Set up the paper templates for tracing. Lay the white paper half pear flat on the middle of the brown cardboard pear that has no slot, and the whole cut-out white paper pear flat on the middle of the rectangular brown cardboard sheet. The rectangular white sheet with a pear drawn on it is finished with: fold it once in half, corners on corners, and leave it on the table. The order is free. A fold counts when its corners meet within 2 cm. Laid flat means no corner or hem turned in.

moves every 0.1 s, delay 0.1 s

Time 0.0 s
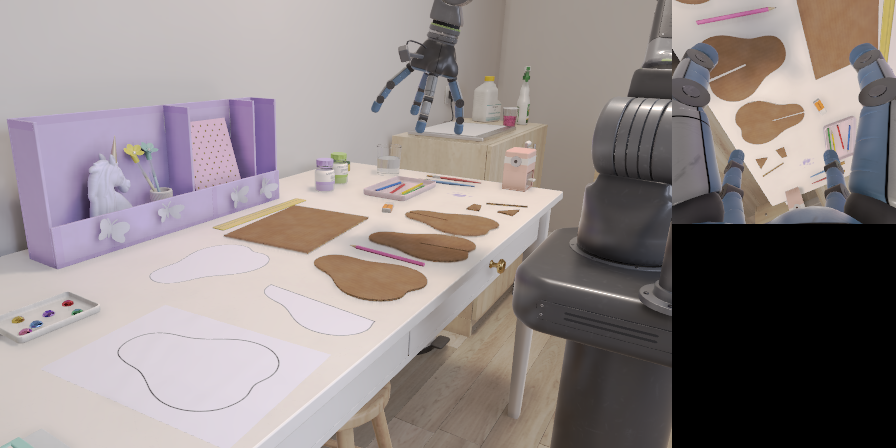C517 R541531533477597509506492599150t500414647i586500647m500586647r414500647e640466493

hold
R497500498t500506500i494500500m500494500r506500500
R492500496t500512500i489500500m500489500r511500500
R490500495t500511500i489500500m500489500r511500500
Rt500509499i490500499m500490499r510500499
Rt500506500i489500500m500489500r511500500
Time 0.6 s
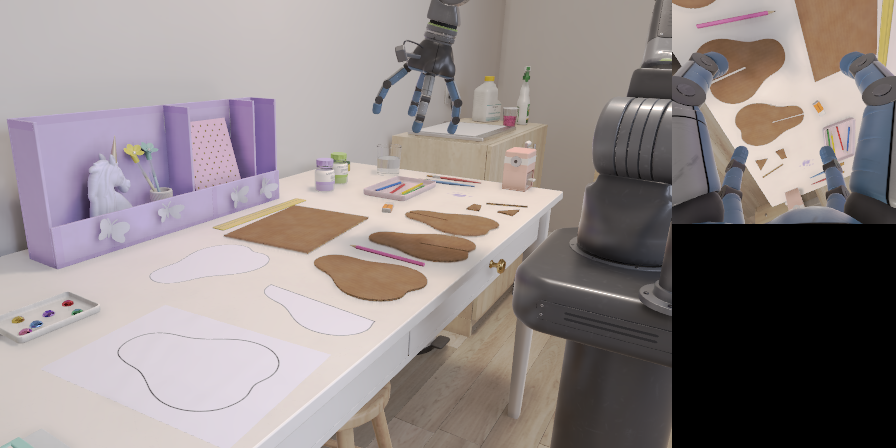C517 R539531532477597509506492599134t500425647i575500647m500575647r425500647e639466493

Rt500505500i489500500m500489500r511500500
Rt500505500i488500500m500488500r512500500
Rt500507500i489500500m500489500r511500500
Rt500508500i489500500m500489500r511500500
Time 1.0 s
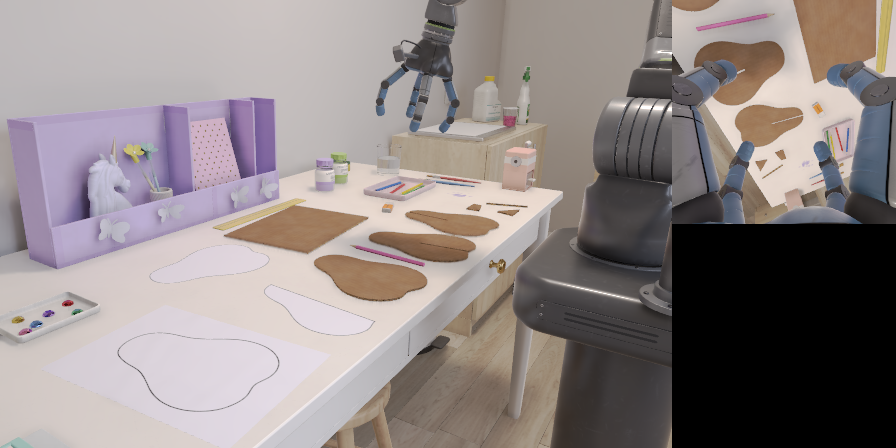C517 R538531531477597509506492599113t500433647i562500647m500562647r438500647e638465493

R500499501t500508500i488500500m500488500r512500500
R500496502501502500500t500509500i488500500m500488500r512500500
R499492503503504500500t500509500i488500500m500488500r512500500
R498487504505506500500t500508500i488500500m500488500r512500500
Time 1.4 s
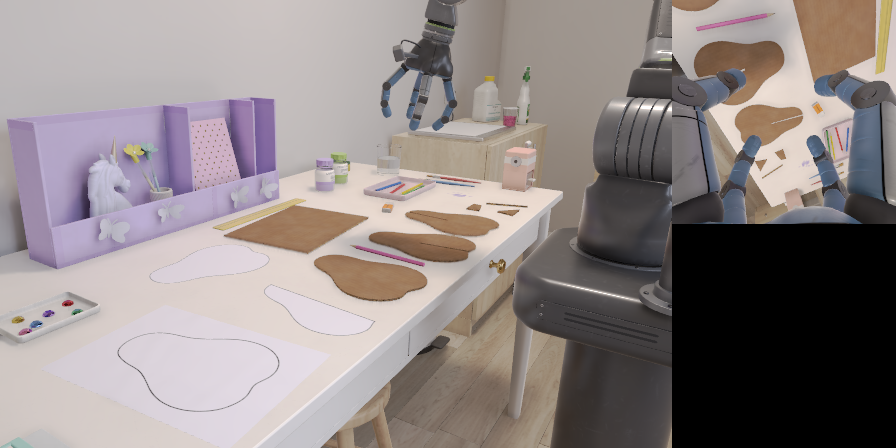C517 R538531532477597510507492599089t500443647i548500647m500548647r452500647e638465493

R497482505507507500500t500511500i488500500m500488500r512500500
R496478506508509501500t500512500i489500500m500489500r511500500
R495474507509511501500t500512500i494500500m500494500r506500500
R493471506510513501500t500513500i496500500m500496500r504500500
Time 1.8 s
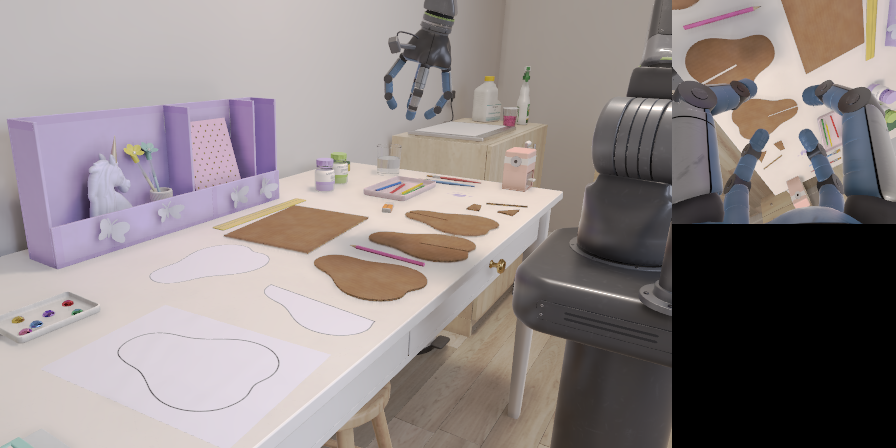C517 R537526534478596519515485598062t500456647i534500647m500534647r466500647e637462489

R491468505512514502500t500504499i492500498m500492498r508500498
R489466504513515503500t500501500i499500500m500499500r501500500
R486463502515516503500t500504500
R483463499515517504500t500511497i489500496m500489496r511500496
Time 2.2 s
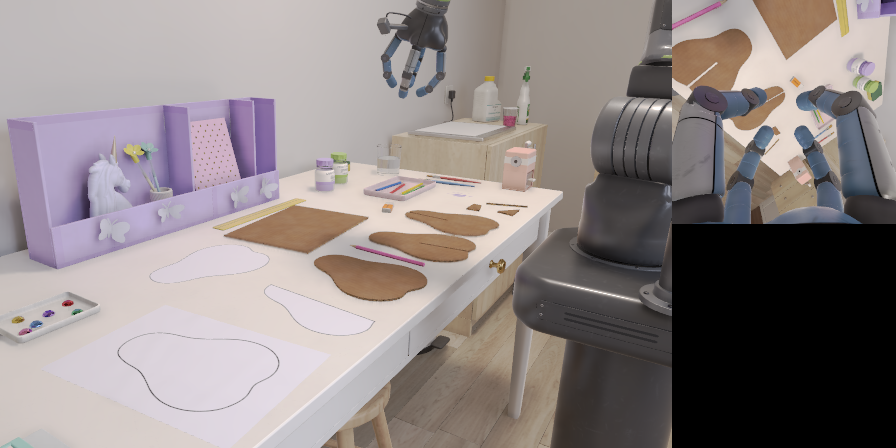C517 R535515536480592535531473591046t500465646i528500646m500528646r472500646e632456481

R479463496516517505500t500501500i501500500m500501500r499500500
R476464493517517506500t500500501
R471467490517516506500e467487466
R468471487517515507500e463489464
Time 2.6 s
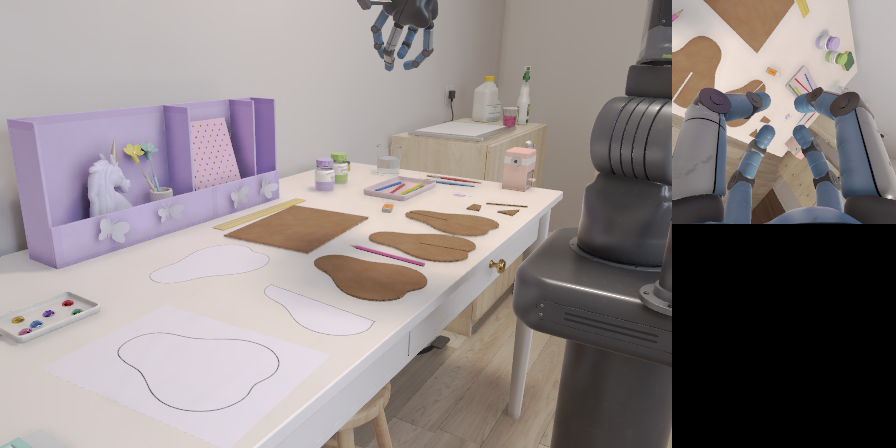C517 R528501536484582555550459576041t500470646i527500646m500527646r473500646e624451470

R463477484517515508500e460492465
R459483481517514510500e458495467
R454489479516512511500
R449496477515510512500
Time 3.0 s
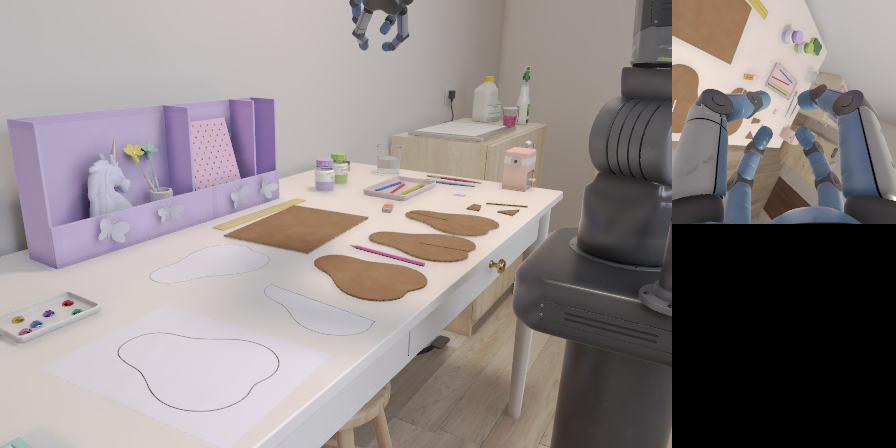C517 R516492531489568572567452556043t500470647i529500646m500529646r471500646e610448458

R443504474514508514500e451506474
R438513471512506516500e450510478
R434523470509504519500e450513483
R430531468505502521500e450516486
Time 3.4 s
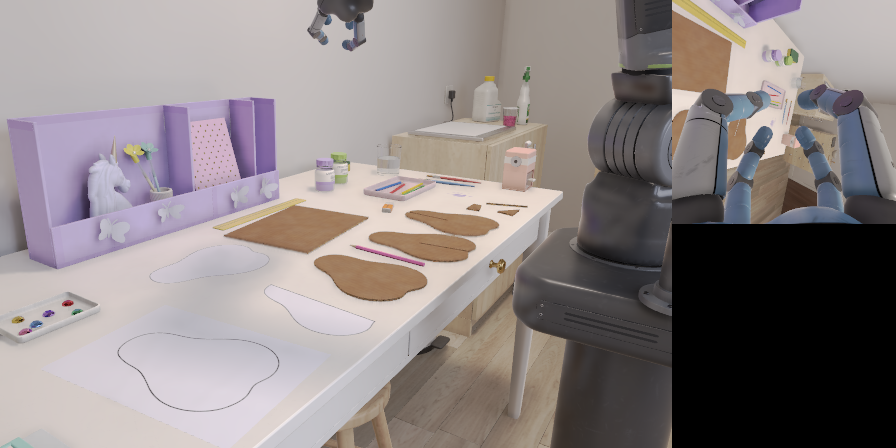C517 R497492523488553584580455540043t500470647i530500646m500530646r470500646e594449448

R429539466502500523500e451519489
R430546465497498524500e454521494
R433551464494498524500e457522498
R438554465490498523500e461522502
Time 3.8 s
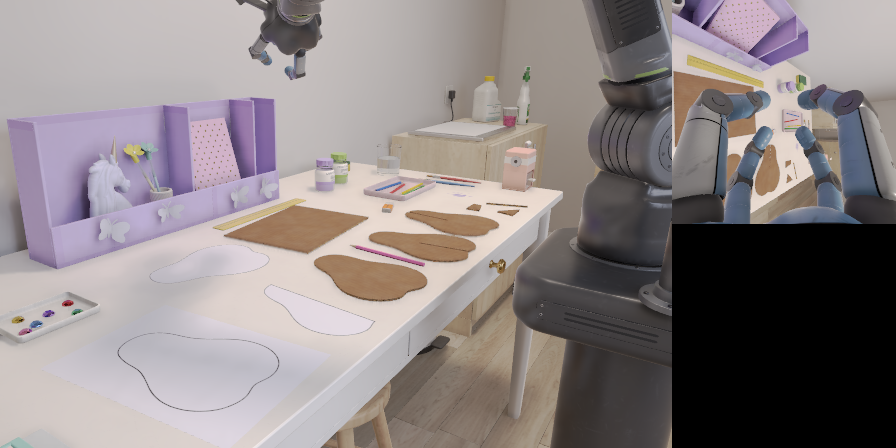C517 R473504511476545586590477537043t500470647i530500646m500530646r470500646e576456444

R444556465487498522500e464523504
R450556466485498521500e468522506
R455556467483499520500e471522508
R460554469482500518500e473522509
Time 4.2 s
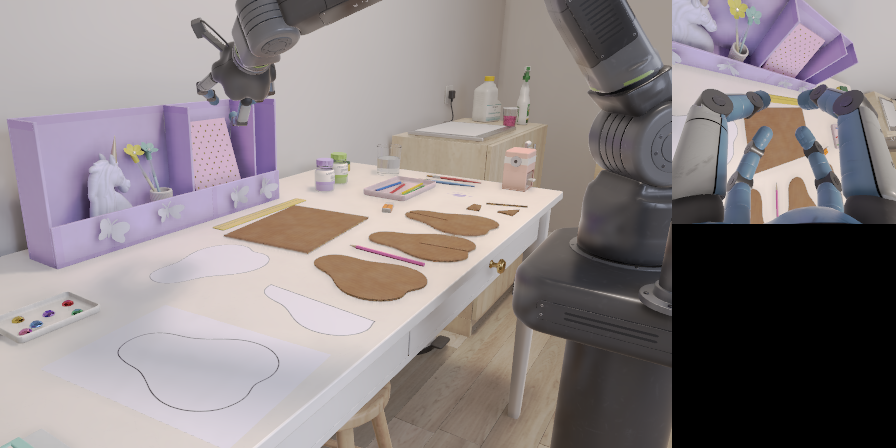C517 R452523498462549579592506540043t500470647i530500646m500530646r470500646e562464444

R466551471482501516500e476521510
R471547474482502515500e479520511
R476543477482503513500e482519511
R479538479483503511500e484517510
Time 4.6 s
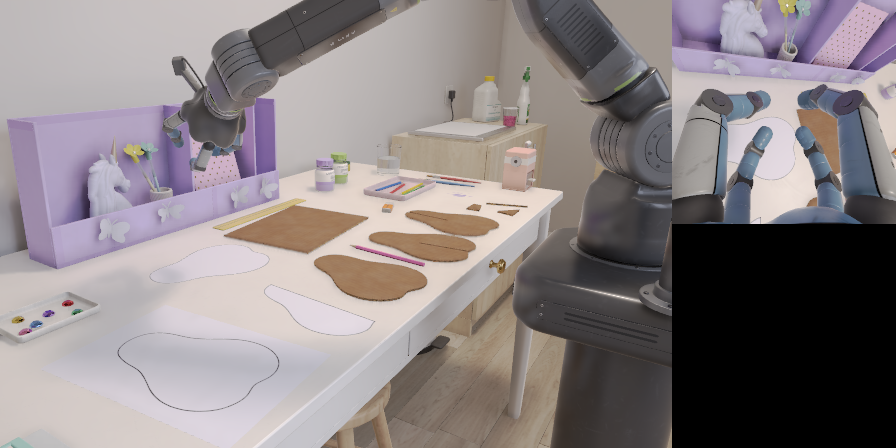C517 R438543487452557567588535533043t500470647i530500646m500530646r470500646e552473449

R483533482485503510500e487515509
R486527484487503508500e489513508
R490522488489503506500e492510507
R492516490491502505500e494508506
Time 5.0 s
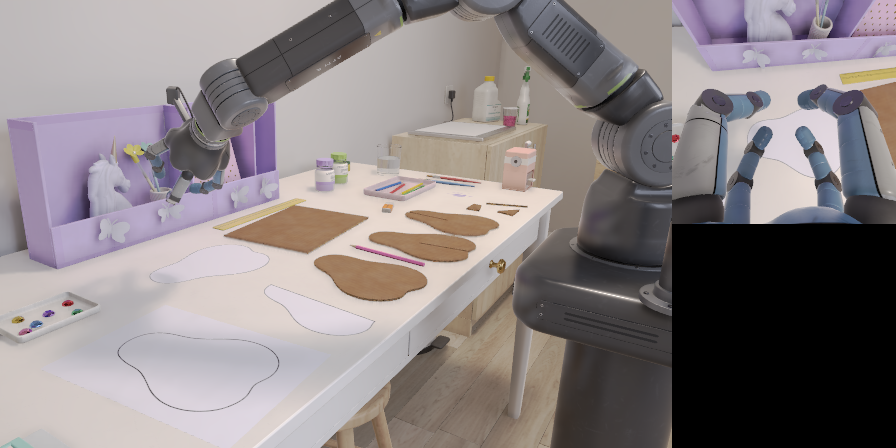C517 R433554481449562559584548523043t500470647i530500646m500530646r470500646e548477451

R495512494e496505505
R497506497497501502500
hold
hold
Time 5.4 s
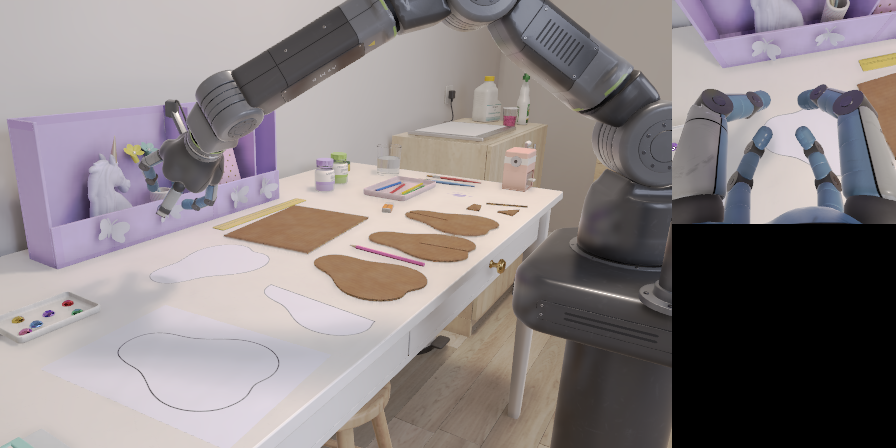C517 R430559478447564555583554517043t500470647i530500646m500530646r470500646e546480452

R500500500
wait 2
R499523500499499500500
R497545500499499499500
R496562501498499498500
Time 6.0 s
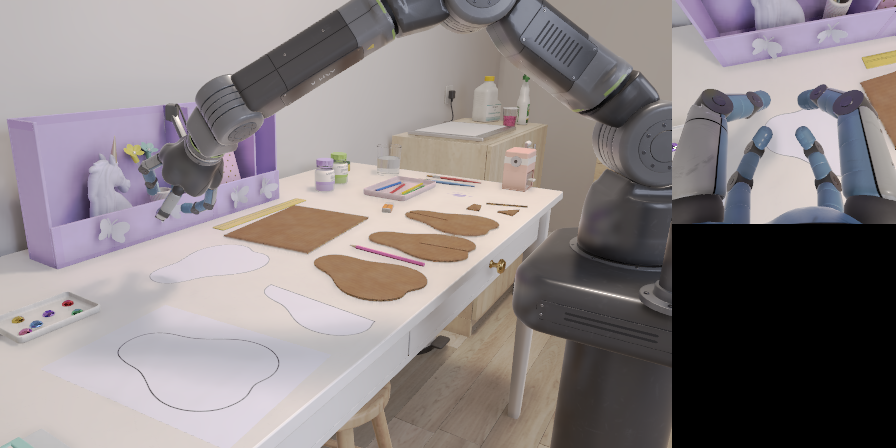C517 R430562478447565555582554516043t500470647i530500646m500530646r470500646e546480453

R496561501498500498500
R497551501
R499538500
R499521500
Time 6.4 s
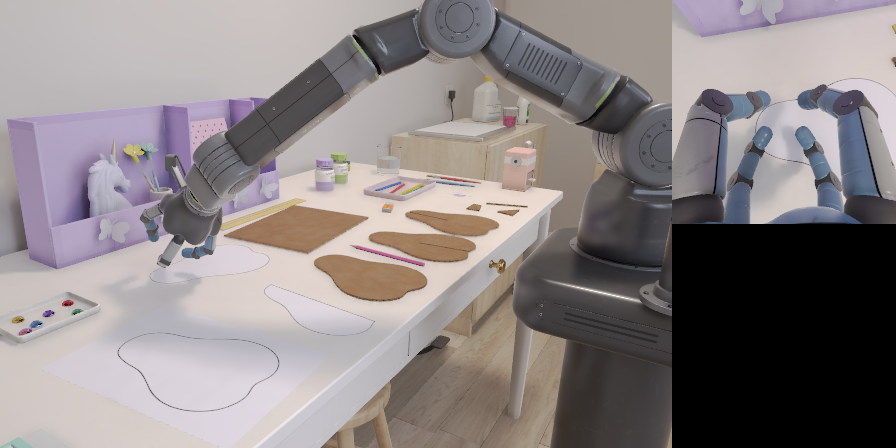C517 R429582478448567553584553515043t500470647i530500646m500530646r470500646e539491452

R500510500
hold
hold
hold
hold
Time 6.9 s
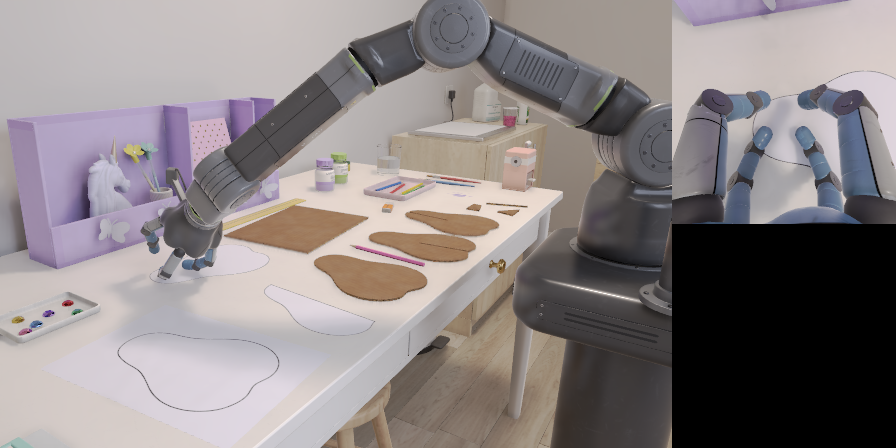C517 R429586478448567553584553515043t500470647i530500646m500530646r470500646e537494452

R500501500
R500502500
R500504500
R500504500
R500505500
R500504500
